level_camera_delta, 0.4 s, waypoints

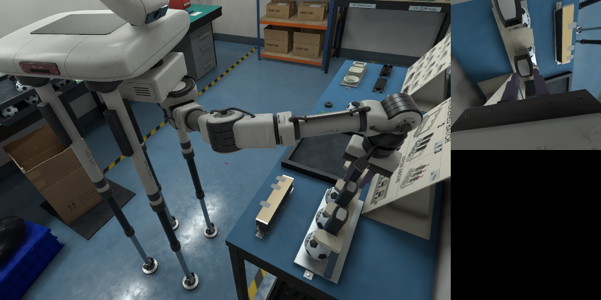R 282 569 487, -15 98 10, -83 -18 52, 29. Base. Camera 1631, -7 66 75, 99 10 0

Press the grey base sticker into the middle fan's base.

R497491490500500500471 B500500500
